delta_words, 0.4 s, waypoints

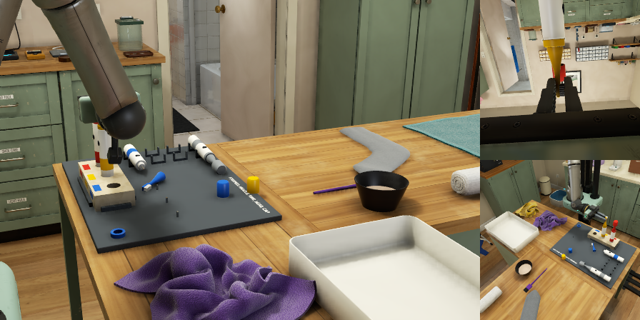R -283 311 1223, -37 10 92, -93 1 -38, 12. Base. Camera 524, 0 34 94, 100 0 0

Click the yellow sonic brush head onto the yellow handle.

R down 4 tipaway 0 close 12 B500500500
